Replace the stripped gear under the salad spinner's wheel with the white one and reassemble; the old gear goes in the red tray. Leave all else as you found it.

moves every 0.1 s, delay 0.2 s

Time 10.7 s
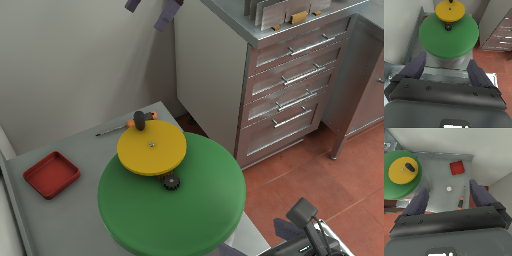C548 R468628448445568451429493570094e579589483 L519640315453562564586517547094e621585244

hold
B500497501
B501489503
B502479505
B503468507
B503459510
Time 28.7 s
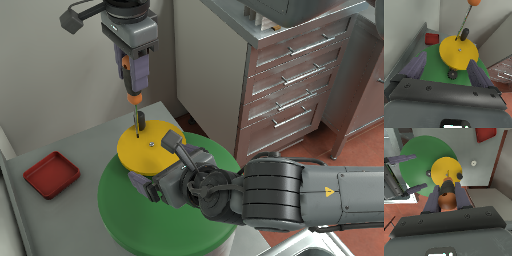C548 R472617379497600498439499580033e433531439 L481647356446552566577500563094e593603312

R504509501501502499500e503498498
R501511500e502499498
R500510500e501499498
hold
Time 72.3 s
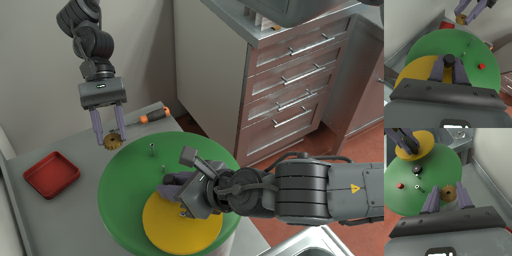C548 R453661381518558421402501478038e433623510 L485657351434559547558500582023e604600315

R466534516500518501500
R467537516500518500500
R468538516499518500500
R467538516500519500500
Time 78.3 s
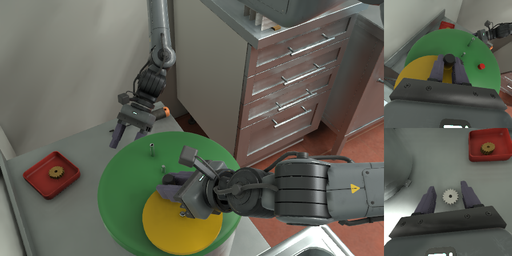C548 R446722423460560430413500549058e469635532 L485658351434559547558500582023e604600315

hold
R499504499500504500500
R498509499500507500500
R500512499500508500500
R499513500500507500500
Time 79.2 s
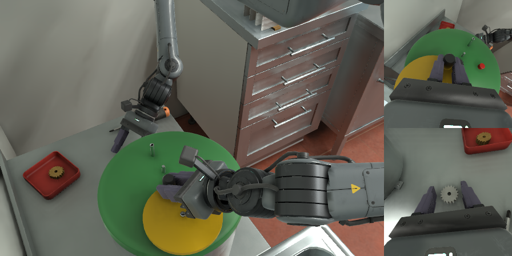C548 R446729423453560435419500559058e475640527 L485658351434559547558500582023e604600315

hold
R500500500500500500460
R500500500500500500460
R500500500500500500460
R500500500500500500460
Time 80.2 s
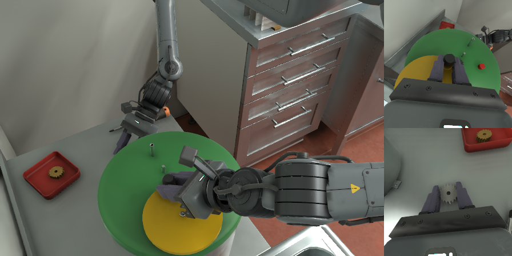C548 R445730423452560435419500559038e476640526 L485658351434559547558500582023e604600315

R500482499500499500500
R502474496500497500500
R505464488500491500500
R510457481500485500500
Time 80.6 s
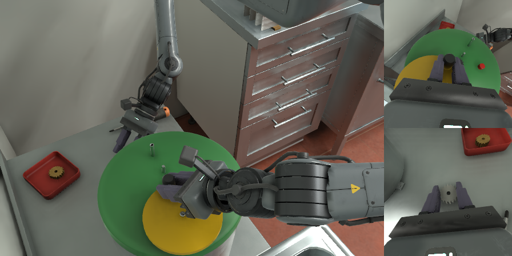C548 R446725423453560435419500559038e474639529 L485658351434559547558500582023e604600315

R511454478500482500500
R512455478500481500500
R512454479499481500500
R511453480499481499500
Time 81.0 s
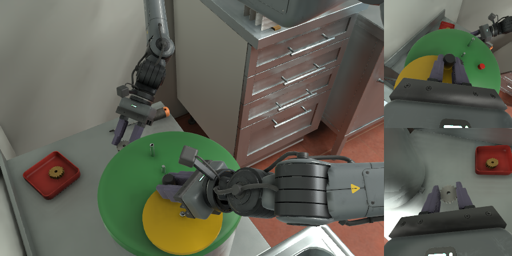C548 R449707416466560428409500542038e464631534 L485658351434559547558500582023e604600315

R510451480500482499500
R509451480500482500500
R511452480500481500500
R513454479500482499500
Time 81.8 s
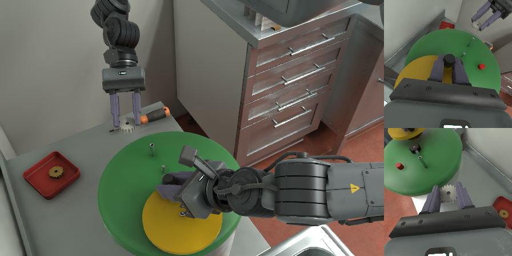C548 R461666398510560421401500487038e440617528 L485658352434559547558500582023e604600315

R528490461500483499500
R529495462500483500500
R526499465500485500500
R522501470500488500500
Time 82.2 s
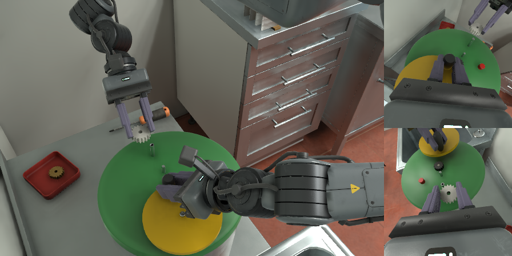C548 R472658381532560427408500460038e433624505 L485658351434559547558500582023e604600315

R516503478500491500500
R511504486500494500500
R506506494
R501507498
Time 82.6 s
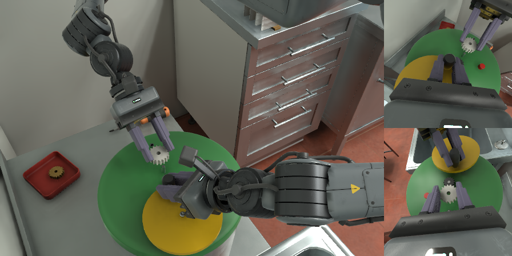C548 R482658368546560434418500443038e432627485 L485658351434559547558500582023e604600315

R499505500
hold
hold
hold
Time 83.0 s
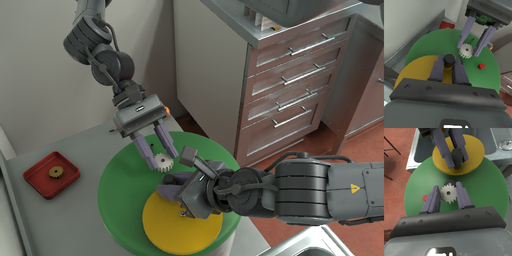C548 R483660366547560435419500441038e433628483 L485658351434559547558500582023e604600315

hold
R500502500
R500505500
R501506500
R501505500
R500505500
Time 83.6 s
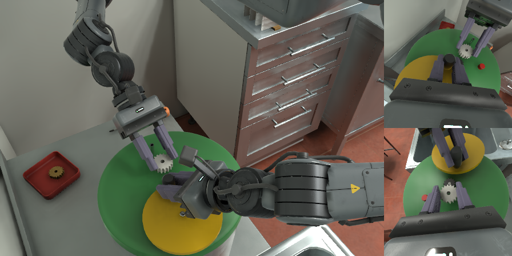C548 R483662366547560435419500441038e433628483 L485658351434559547558500582023e604600315

R500505500
R500505500
R500505500
R500505500
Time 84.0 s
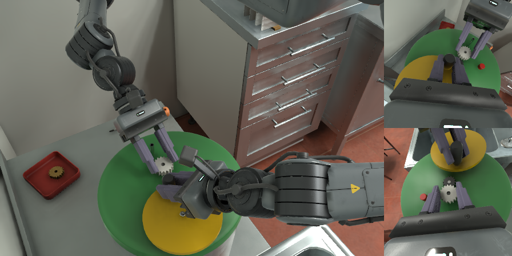C548 R483664366547560435419500441038e434629484 L485658351434559547558500582023e604600315

R500505500
R500505499
R500505499
hold
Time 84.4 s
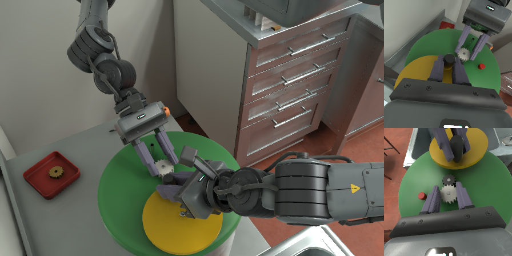C548 R484666366547560435419500441038e435630484 L485658351434559547558500582023e604600315

hold
R500501500500500500516
hold
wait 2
R500500500
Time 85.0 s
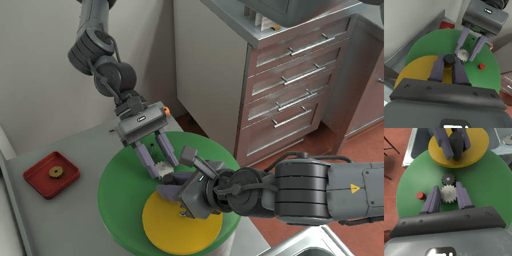C548 R484668366547560435419500441038e435630484 L485658351434559547558500582023e604600315

hold
R500499500
R500494500
R500488500
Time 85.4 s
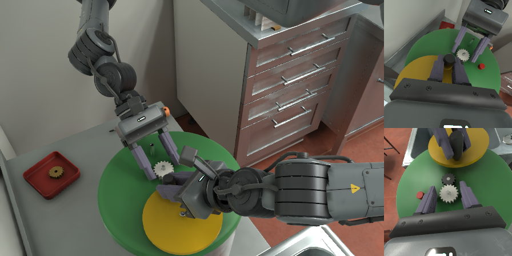C548 R484668366547560435419500441054e435630484 L485658351434559547558500582023e604600315

R500484500
R502483501500501500500
R509487505500503500500
R516494509500506500500
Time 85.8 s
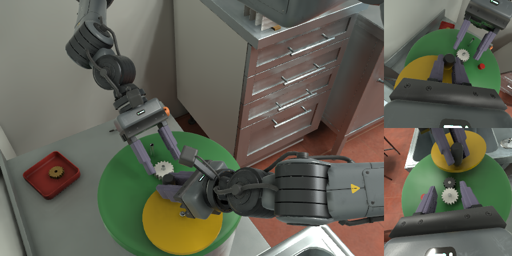C548 R484662366547560435419500441054e434629484 L485658351434559547558500582023e604600315

R520499511499507499500
R521501512499507499500
R518501511499507500500
R515500508499506500500
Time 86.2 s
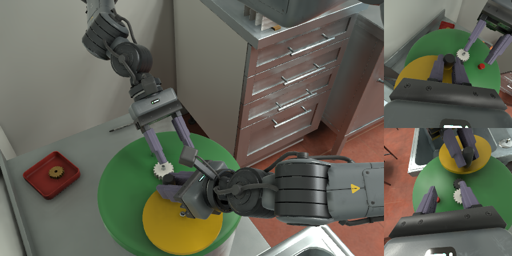C548 R491660371542559431414500449054e436631488 L485658351434559547558500582023e604600315

R512500506499505499500
R508500505
R504501503500501500500
hold
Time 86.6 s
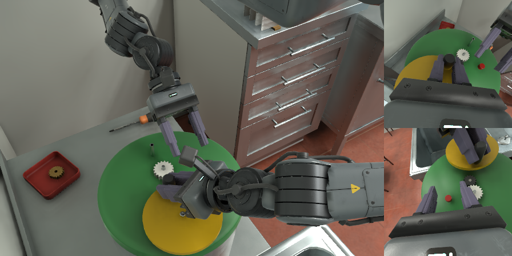C548 R497660374536558427410500456054e441635493 L485658351434559547558500582023e604600315

hold
hold
R500506500500500500487
R500512500
R500514501
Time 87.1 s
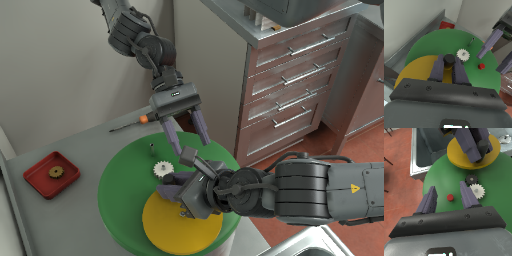C548 R498660375536558427410500456054e442635494 L485658351434559547558500582023e604600315

R500512501
R500510500
R500508500
hold
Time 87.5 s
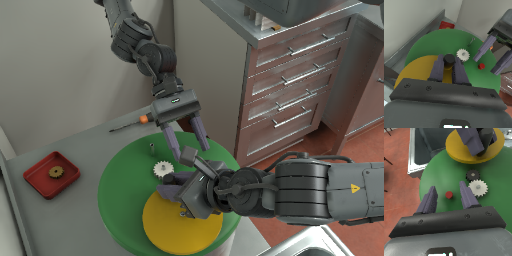C548 R498665375536558427410500456045e443636496 L485658351434559547558500582023e604600315

hold
hold
R499500500500500500460
hold
hold
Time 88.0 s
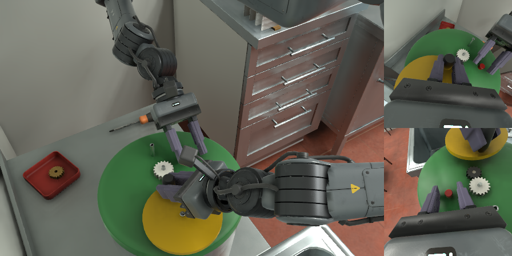C548 R498668375536558427410500456041e444637497 L485658351434559547558500582023e604600315

hold
hold
hold
hold
hold
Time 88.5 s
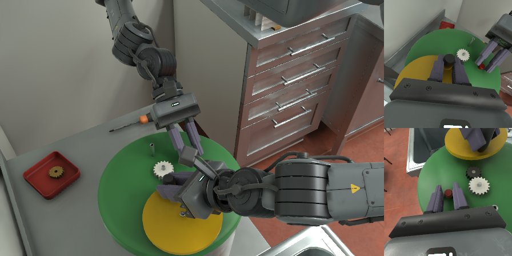C548 R498668375536558427410500457018e444637497 L485658351434559547558500582023e604600315

R500494499
R500483499
R496480498e495498493
R491485495e494497492
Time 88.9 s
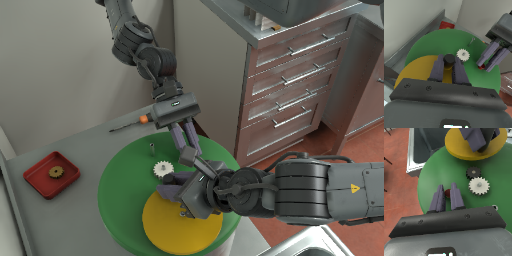C548 R498667375536558427410500456017e444636496 L485658351434559547558500582023e604600315

R485491490
R478498487
R476502487
R480503489
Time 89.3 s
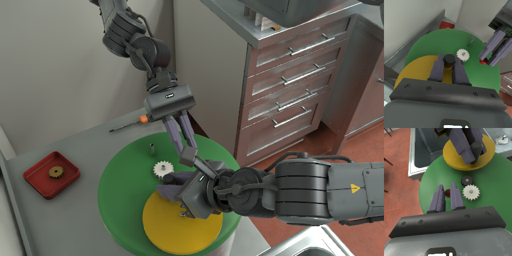C548 R494660373536558427410500457017e441635493 L485658351434559547558500582023e604600315

R485502491
R488501493
R492501495
hold
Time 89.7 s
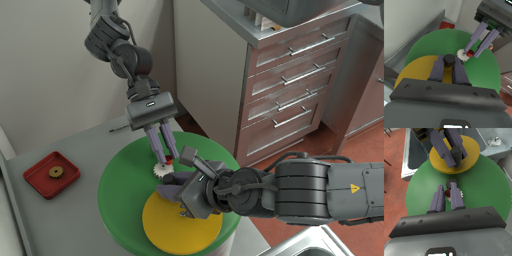C548 R485661367536558427410500456017e438632490 L485658351434559547558500582023e604600315

R500500500
hold
hold
R500504500
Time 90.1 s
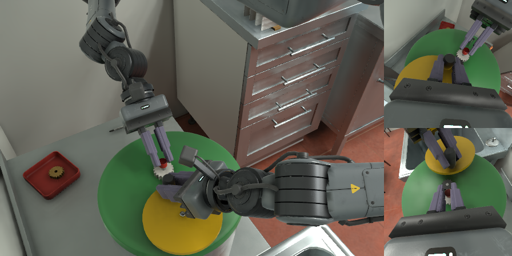C548 R483661366536558427410500456017e437632489 L485658351434559547558500582023e604600315

R500507500
R500507500
R500506500
R500505500
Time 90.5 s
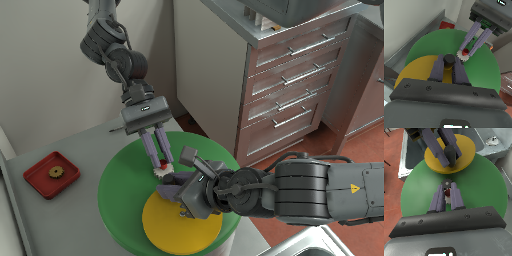C548 R483662366536558427410500456017e438632489 L485658351434559547558500582023e604600315

R500504500
R500505500
R500507500
R500509500
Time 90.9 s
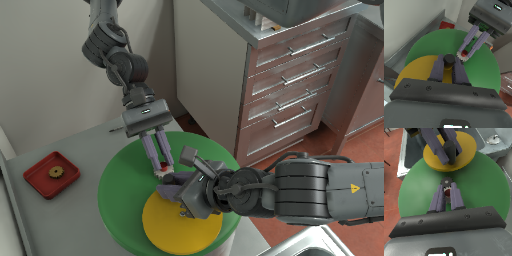C548 R483664366536558426410500456017e438633490 L485658351434559547558500582023e604600315

R500511500
hold
R500511500502501501500
hold
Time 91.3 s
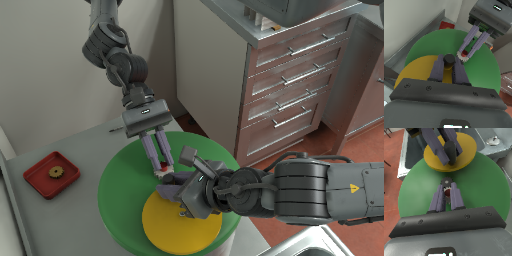C548 R483664366536556426410500456017e439633491 L485658351434559547558500582023e604600315

hold
R500512500
R500513500
R500514500
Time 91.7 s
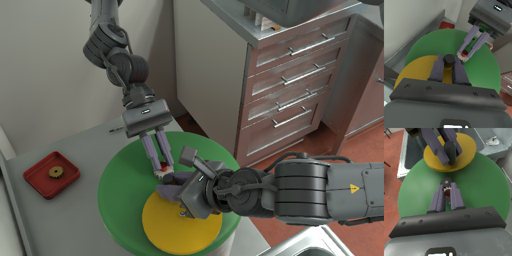C548 R483664366536556425410500457017e439633491 L485658351434559547558500582023e604600315

R500514500
R500514500
hold
hold
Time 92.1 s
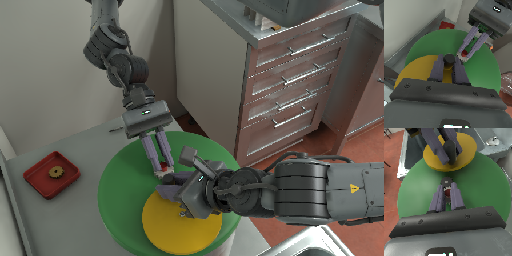C548 R483665366536556425410500457017e439633491 L485658351434559547558500582023e604600315

R499514500
R499515500
R499517500
hold
R499517500
hold
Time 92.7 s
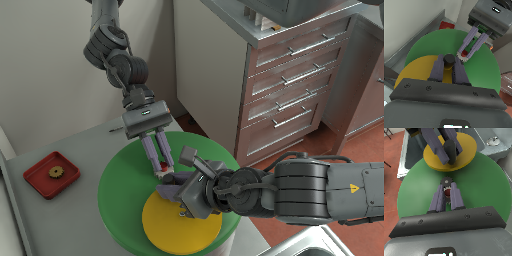C548 R483665366536555425410500456017e439634491 L485658351434559547558500582023e604600315

hold
R499511500
R499506500
R499502500
R499499500
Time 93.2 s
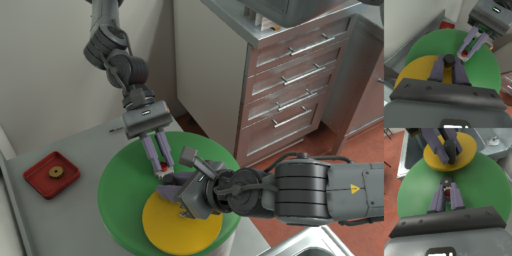C548 R483665366536556425410500456017e439633491 L485658351434559547558500582023e604601315

hold
R500500500
hold
hold
R500500500500500500510
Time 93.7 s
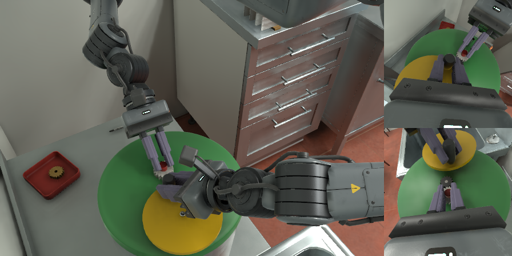C548 R483665366535558426410500457017e438633490 L485657351434559547558500582023e604600315

hold
hold
hold
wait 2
R500499500
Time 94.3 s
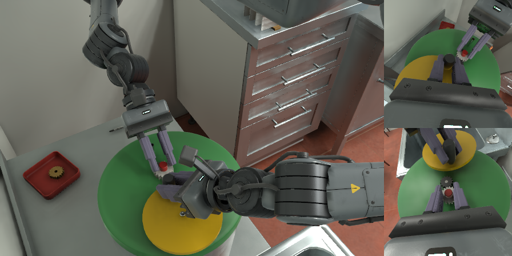C548 R483665366535558426410500457027e438633490 L485657351434559547558500582023e604600315

R500498500
R499498500500500500473
hold
hold
hold
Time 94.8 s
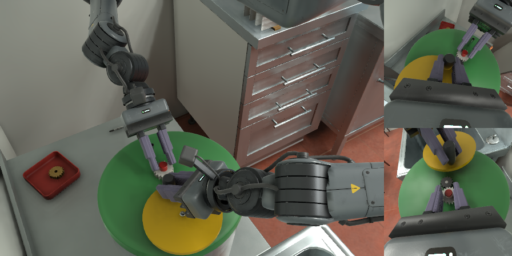C548 R483664366535558426410500457027e438633490 L485657351434559547558500582023e604600315

hold
hold
R500498500
R500496500
R500493500
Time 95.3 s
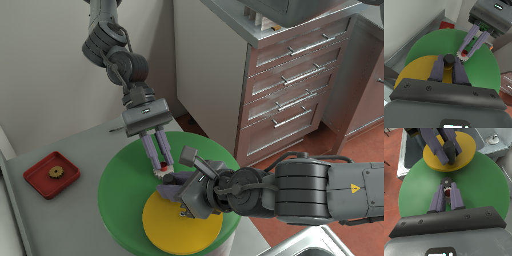C548 R483664366535558426410500457017e438633490 L485657351434559547558500582023e604600315

R500492499
R500493499
hold
hold
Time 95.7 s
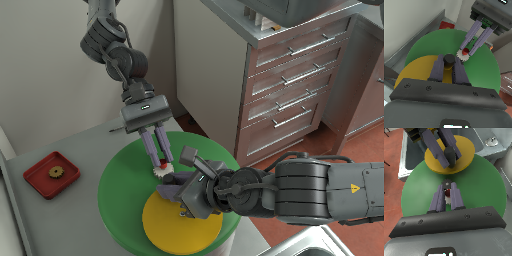C548 R483661366535558426410500457017e437632489 L485657351434559547558500582023e604600315

hold
R500504500
R500507500
R500507500
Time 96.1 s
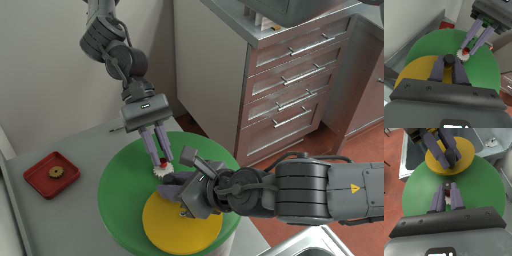C548 R483660366535558426410500457017e437632489 L485658351434559547558500582023e604600315

R500506500
R500506500
R500506500
R500506500
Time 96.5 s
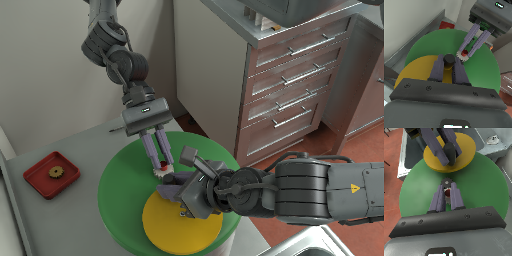C548 R483664366535558427410500457017e438632489 L485658351434559547558500582023e604600315

R500509500
R500512500
R500515500
R500517500
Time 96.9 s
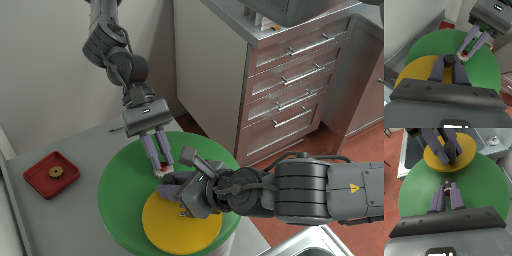C548 R483664366536556426410500457017e438633490 L485658351434559547558500582023e604600315

R500517500
R500516501
hold
hold
